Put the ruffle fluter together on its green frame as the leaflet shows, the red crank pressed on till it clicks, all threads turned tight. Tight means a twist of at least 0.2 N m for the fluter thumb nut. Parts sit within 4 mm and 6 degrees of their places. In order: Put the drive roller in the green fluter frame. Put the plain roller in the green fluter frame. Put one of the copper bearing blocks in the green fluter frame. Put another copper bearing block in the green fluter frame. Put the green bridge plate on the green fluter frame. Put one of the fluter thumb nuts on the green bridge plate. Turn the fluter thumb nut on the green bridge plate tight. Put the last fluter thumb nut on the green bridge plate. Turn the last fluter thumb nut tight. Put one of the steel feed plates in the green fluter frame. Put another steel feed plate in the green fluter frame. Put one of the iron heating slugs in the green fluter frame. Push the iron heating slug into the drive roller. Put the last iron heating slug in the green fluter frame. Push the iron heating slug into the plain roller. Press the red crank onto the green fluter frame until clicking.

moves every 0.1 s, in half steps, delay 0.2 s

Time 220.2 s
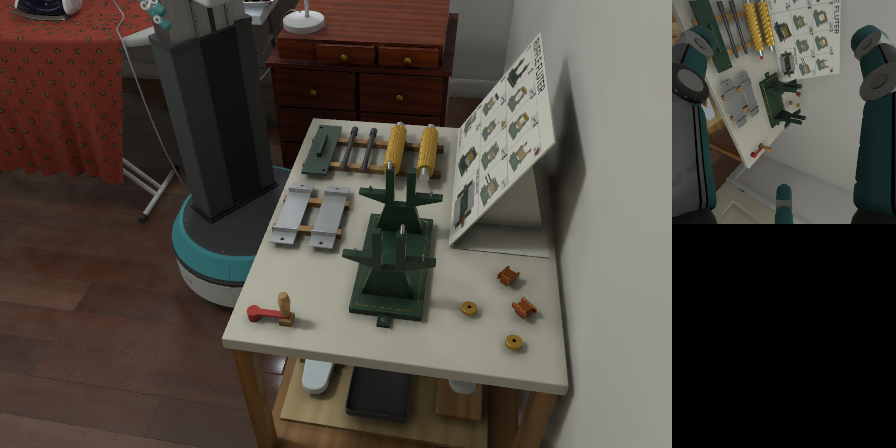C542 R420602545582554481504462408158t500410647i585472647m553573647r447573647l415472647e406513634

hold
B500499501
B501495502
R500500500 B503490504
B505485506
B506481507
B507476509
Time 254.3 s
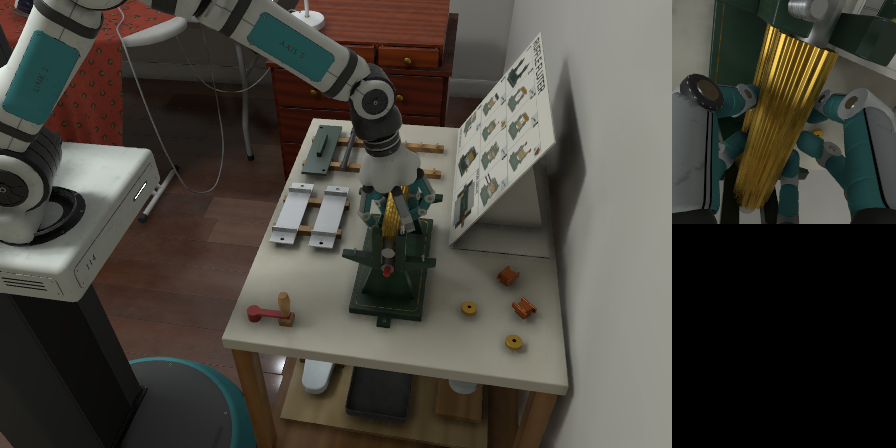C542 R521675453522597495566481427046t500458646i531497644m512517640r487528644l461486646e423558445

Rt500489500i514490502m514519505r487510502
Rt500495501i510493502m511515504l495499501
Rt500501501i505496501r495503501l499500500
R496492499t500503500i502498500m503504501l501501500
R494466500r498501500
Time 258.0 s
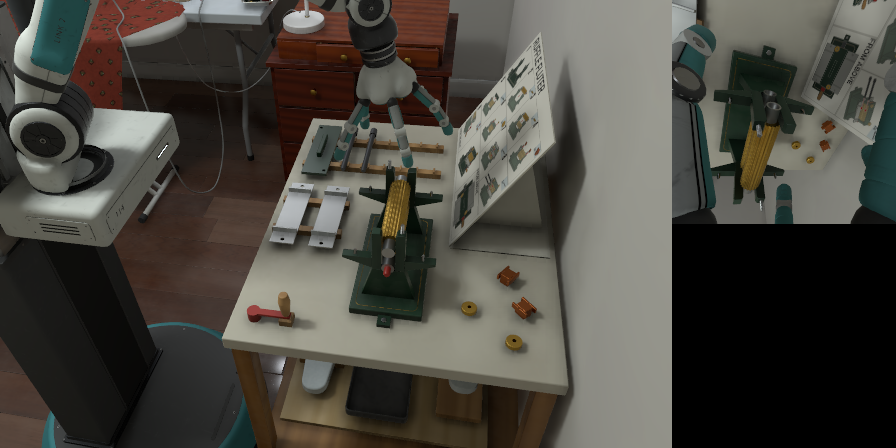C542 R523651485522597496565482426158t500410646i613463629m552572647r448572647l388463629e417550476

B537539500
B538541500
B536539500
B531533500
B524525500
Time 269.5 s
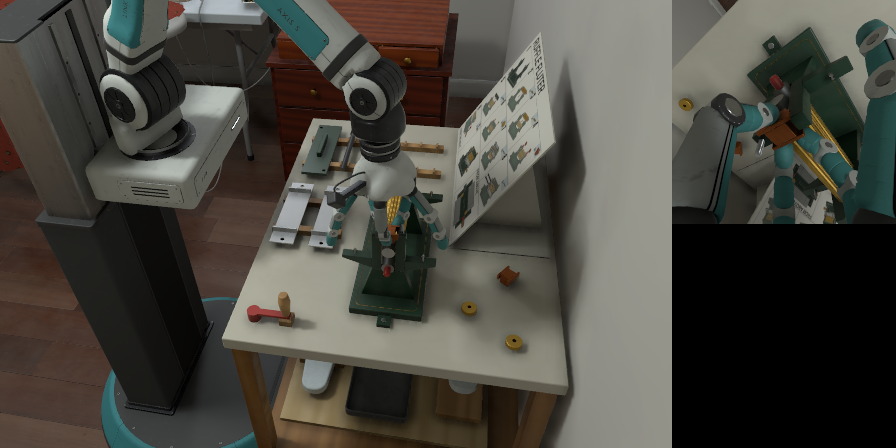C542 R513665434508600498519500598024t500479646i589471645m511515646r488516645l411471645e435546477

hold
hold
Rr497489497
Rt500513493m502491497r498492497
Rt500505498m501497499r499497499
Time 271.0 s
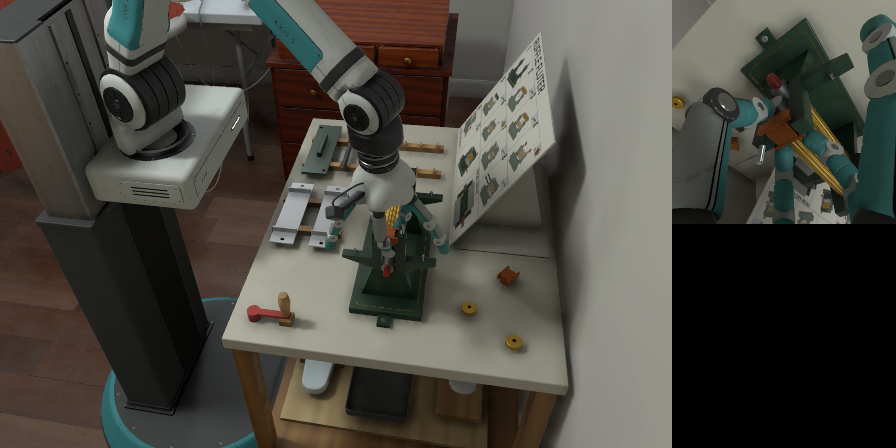C542 R513666433510599504519494598036t500473646i592470644m515521646r485520646l408470644e435546475

Ri513496490r500501501l489496492
Ri509497493l491497493
Rm501501500l493497494
Ri503499497
hold
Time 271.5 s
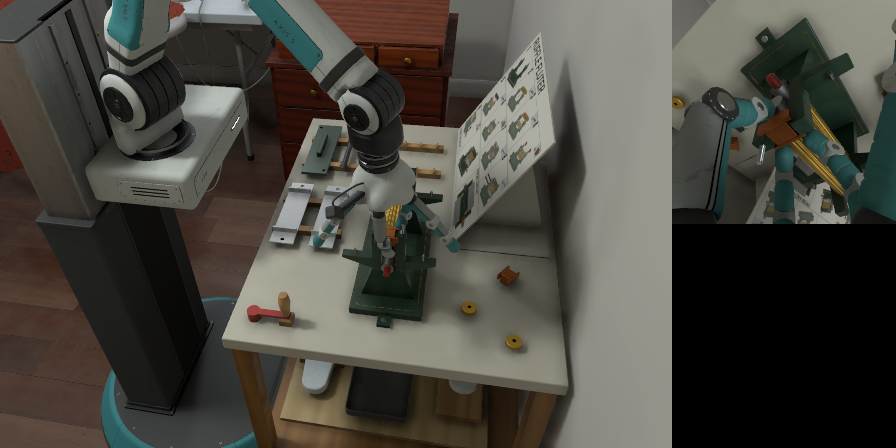C542 R513666433510599504519494598037t500473646i611464630m515521646r484522647l390464631e435546475

R498492499l499500499
R501466498499502497500l499500499
R508440494496508494500t500498500m501501500r499502500
R532422486491522484500t500494500m503504500r496504500
R560420479486536472500m503504500r496505500
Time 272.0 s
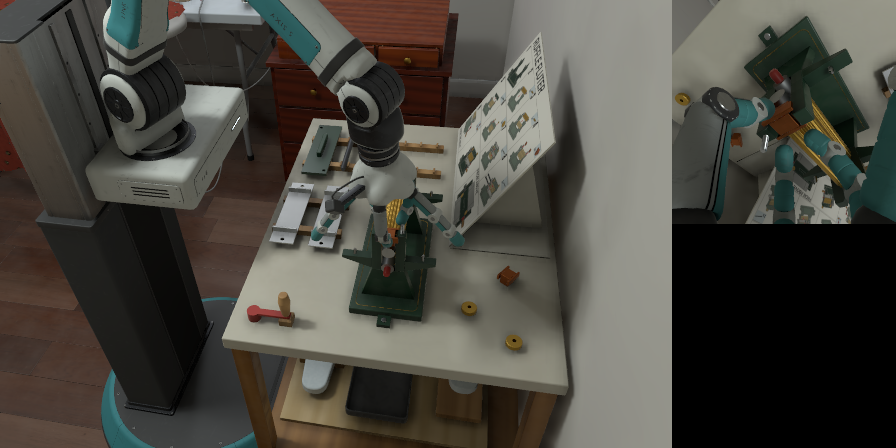C542 R514661433511599503520495598038t500473646i612463629m516522646r484522647l388463629e434546476

R589440480488540468500
R610466488494538468500r499502500
R620480489499534472500
R617490492502530475500
R600524505508528488500
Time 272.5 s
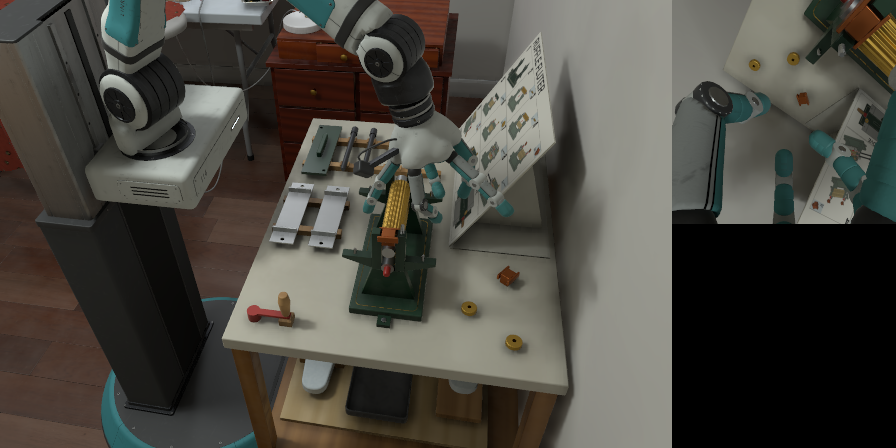C542 R541645428535592486553493585049t500467646i612463629m519526646r481527647l387463629e435546478

R575562522515524501500
R546594533516520514500
R522610540517514525500
R522610540517510531500
R529604533515506531500
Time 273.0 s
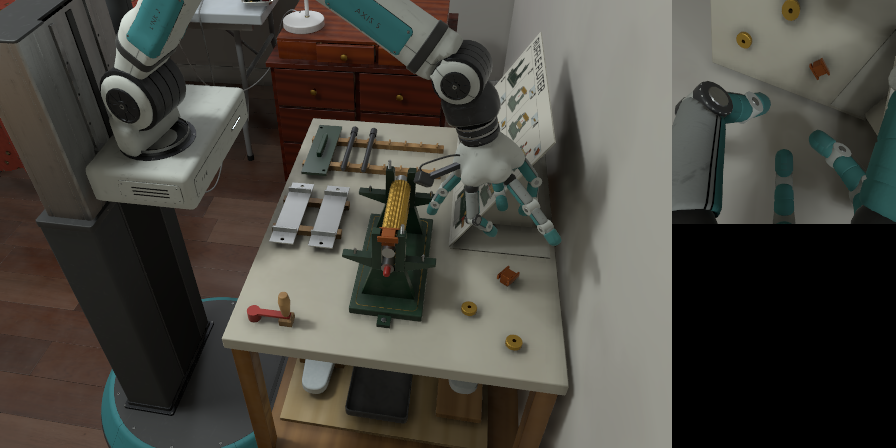C542 R559664434527596490570488570049t500467646i612463629m519526646r481527647l387463629e457558473

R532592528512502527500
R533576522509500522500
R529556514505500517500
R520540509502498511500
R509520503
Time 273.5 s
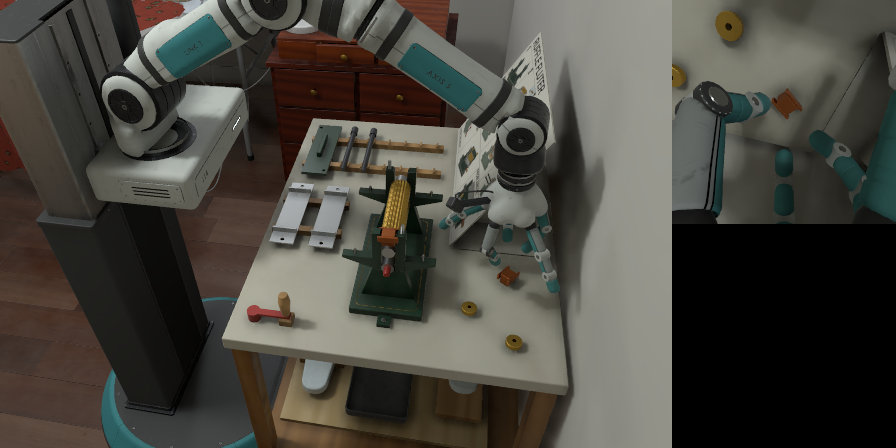C542 R568687441502600500574499567049t500467646i612463629m519526646r481527647l387463629e478581470

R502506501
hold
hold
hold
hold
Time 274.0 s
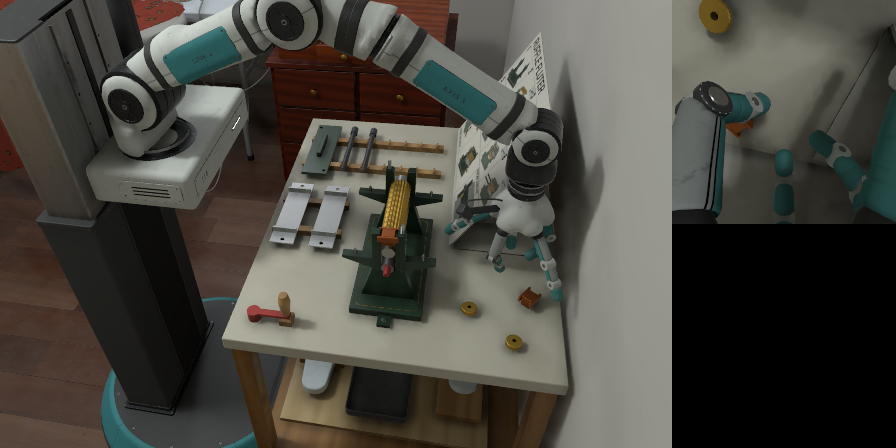C542 R569690442500600500574500568049t500467646i612463629m519526646r481527647l387463629e481585470

R487496489499518496500t500503500m498498500r502497500
R476496479499538491500t500503499i500500501m498498499r502497499l501500501
R468496470500554489500t500501500i501500500m500499500r501499500l499500500
R468498465502564488500t500501500m500499500r501499500
R471500462502570488500t500506498i497501503m497496498r503495498l503501503
R476502460503574491500t500500501i499500500m500500501r500499500l501500500
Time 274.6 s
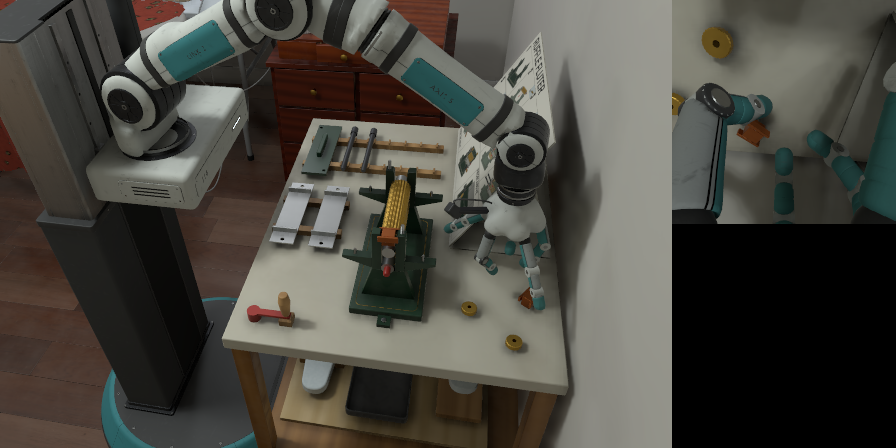C542 R565690438505600499588496547045t500470646i613463629m518525646r482525646l387463629e477580468

R485502459505574491500t500501500m499499500r501498500
R495502460507574492500t500498501i502499498m501501501r499502501l497499497
R513500475509572493500i502499498l498499498
R529498489509568493500i504499496
R539496503508558494500i502500498l496499497
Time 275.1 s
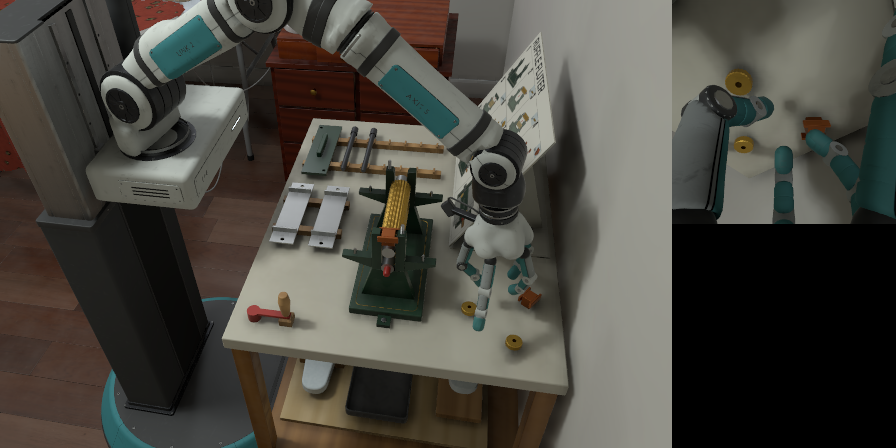C542 R561691426513599496595486471041t500472646i611464631m517523646r483523646l390464632e473577464

R543494511506548494500i501500499
R537496511506538496500l498500498
R527496507506528496500l499500499
R514498503503514497500
hold
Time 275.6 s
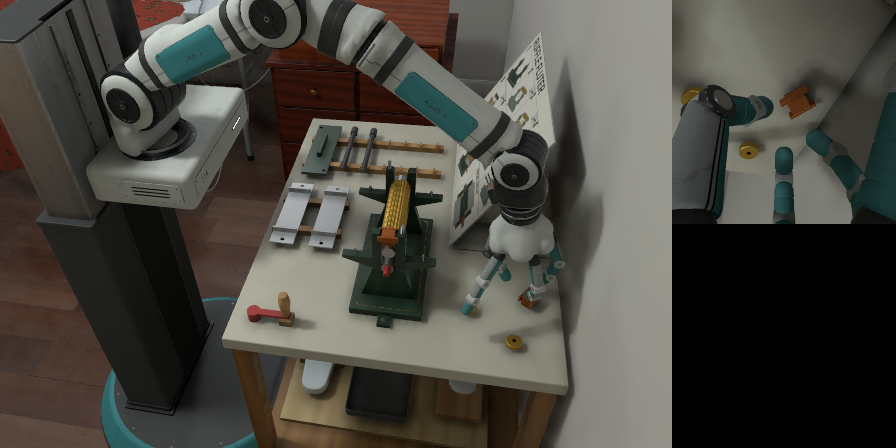C542 R571691427516599496572486432042t500471646i613463629m517524646r483524646l387463629e477582464

hold
hold
R503522503
R509544503498500499500
R510550501
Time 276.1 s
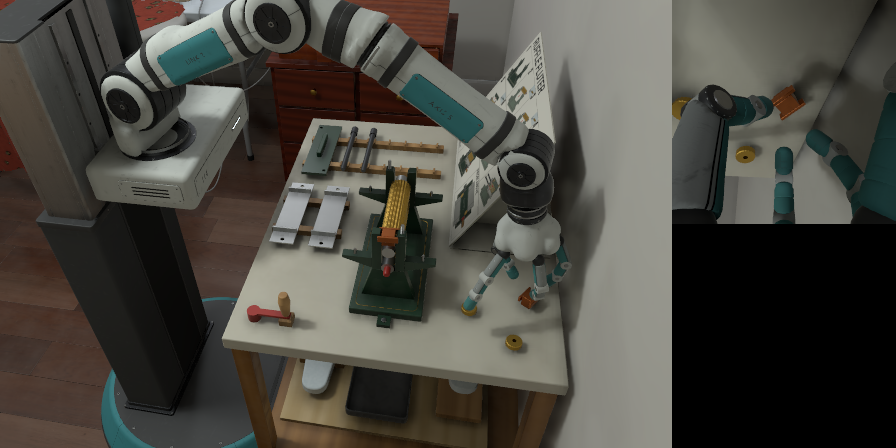C542 R573691427517598496567486427042t500471646i613463629m517524646r483524646l387464629e478584464

R506540500
R500522500
hold
R498498499
hold
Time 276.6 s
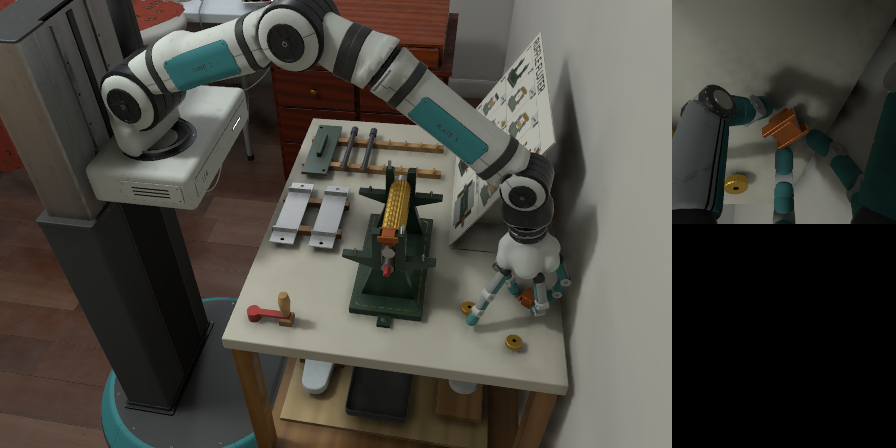C542 R575701428517598496567485427042t500471646i613463629m517524646r483524646l387464629e481590463

Rt500501500m499499500r501499500
Rt500504500m497497500r503496500
hold
Rt500504500m497497500r503496500
Rt500504500m498496500r503496500
Rt500504500m498496500r503496500
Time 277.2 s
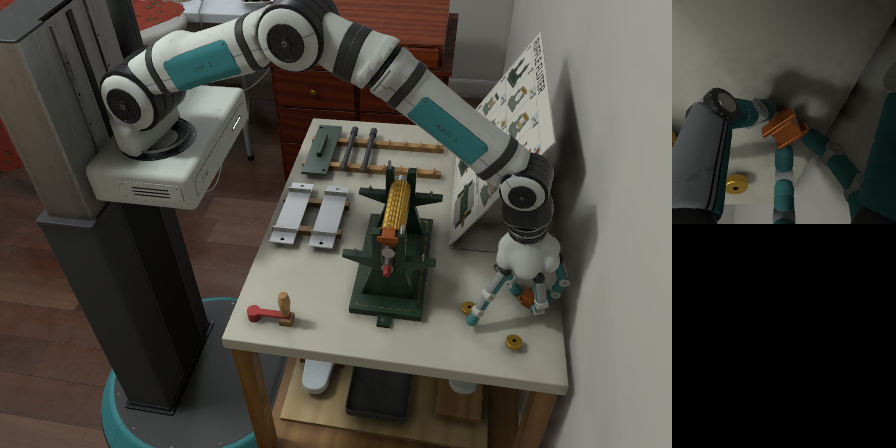C542 R576702428517598495567485427035t500475646i613463629m515521646r485521647l387464629e481591463

Rt500504500m497496500r503496500
Rt500501500m500499500r500499500
Rt500505497i498500502m497496497r503495497l502500502
R498498499t500510494i494502505m495492495r506491494l506502505
Rt500514492m493489493r508489493
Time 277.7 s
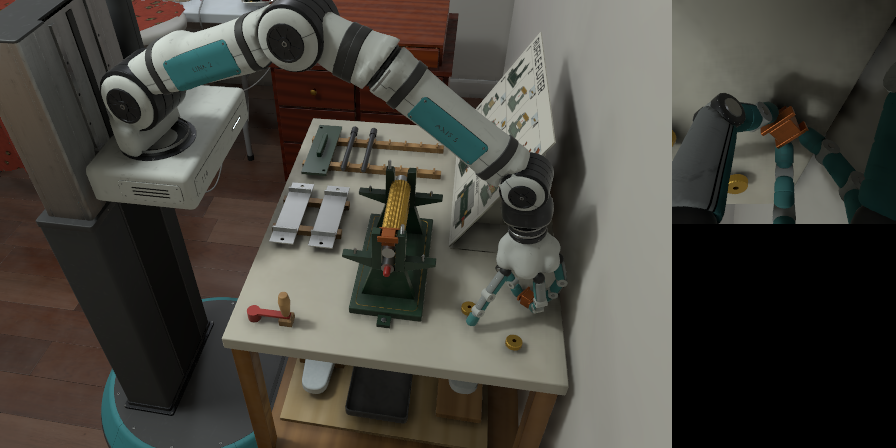C542 R576702428517598495567485427028t500478647i613463629m513519647r487518647l387463629e481591463

Ri494502505m494490495r506490494l506502505
Ri494502505m496491495r504490495l506502505
Rt500514493i494502505m497491496l506502505
Ri494502504r502490496l506502504
R496492501i494502504l506502504
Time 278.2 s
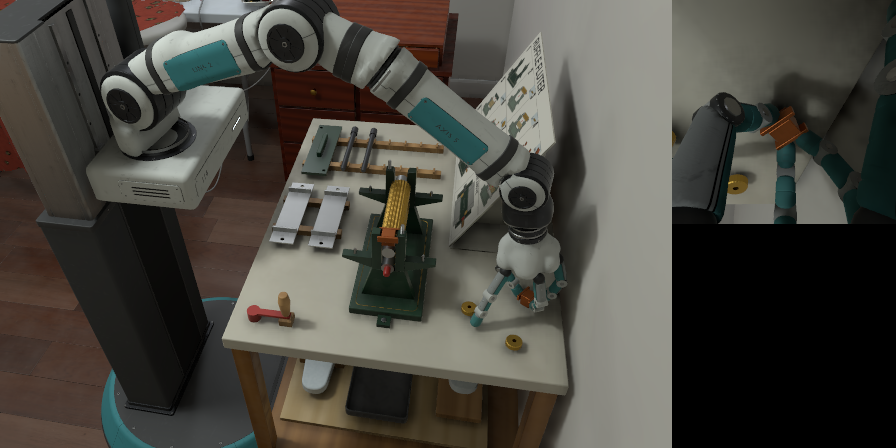C542 R576702428517598496567485427023t500479646i603466637m510517645r491516645l397466637e481591463

R489468500500502500500i493502504l506502504
R480438502500506500500i493502504m498490496r502489495l507502504
R466408505501516498500
R456392510501524498500i495502503
R455382514501530496500t500514492r501489495l503501501
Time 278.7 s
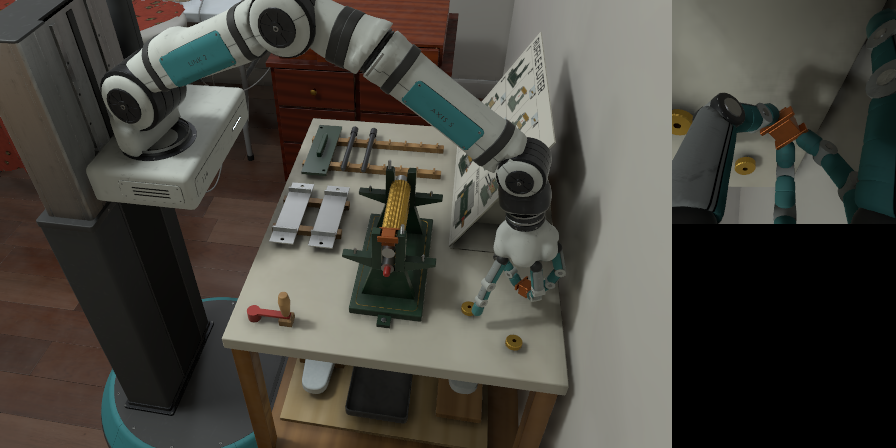C542 R572690428517598495562485423023t500479646i594469643m511516645r490516645l406469643e476581465

R459380515500536494500
R463378515501540492500m499490495l503501501
R463380515501542490500
R457390527501542490500
R446408545503542492500t500515492m500490496r500489495
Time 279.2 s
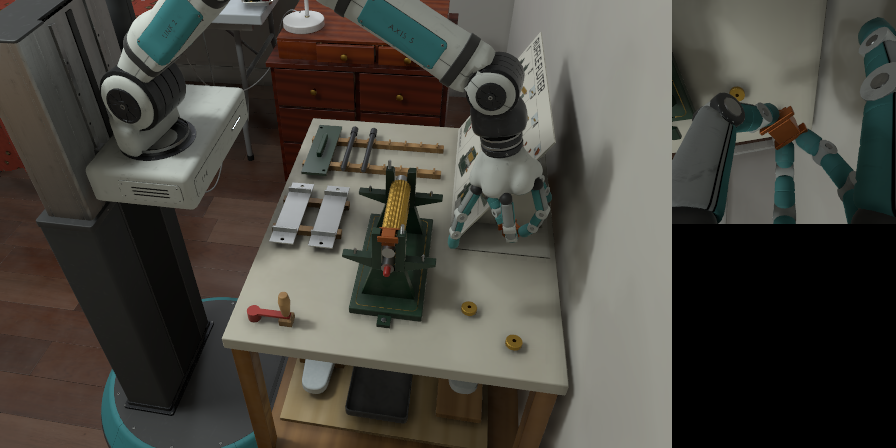C542 R561657432522597488531481407023t500479646i590471645m510516645r490515645l410471645e458559473

R432448567504536499500
R422486585506530506500
R419506592507526509500
R419512592506524508500
R420514591503522510500m501490497r499489496
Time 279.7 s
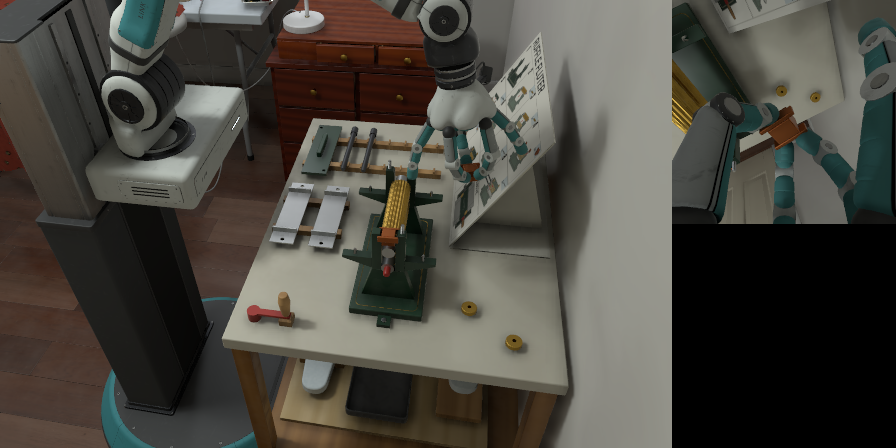C542 R544645449519597485501484401023t500479646i590471645m511516645r490515645l411471645e442548483

R422516585503520510500
R433526572501518509500
R447538554501514509500
R470542532m502489496
R485540512501502503500
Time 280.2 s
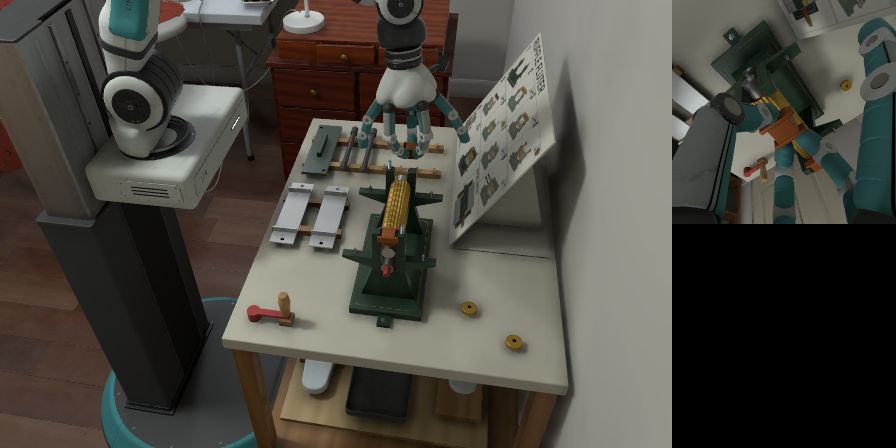C542 R524651472509598483482485403023t500479646i590471645m511516645r489515645l411471645e429543490

R495524502
hold
hold
Rr498489496
hold
hold
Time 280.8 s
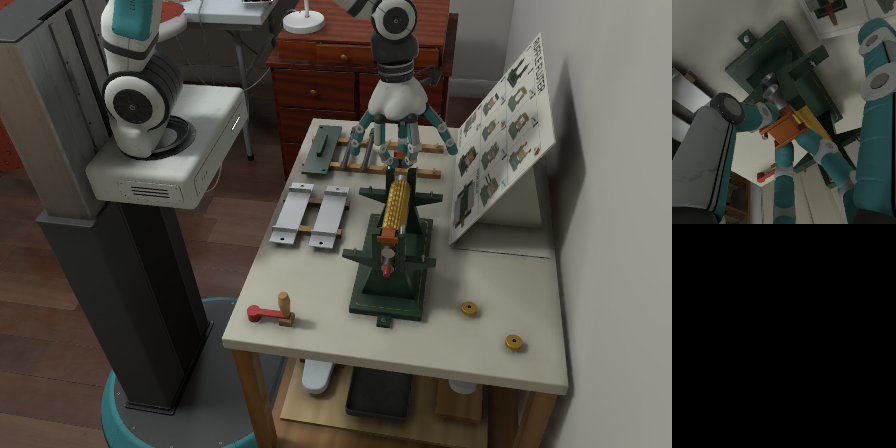C542 R522658475506598484481485403023t500479646i590471645m511516645r490515645l411471645e431543491

R497498497
hold
hold
Rt500516491m503489496r497489496
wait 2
R494504492520498492500
R492512487537496485500
R494514487532498488500
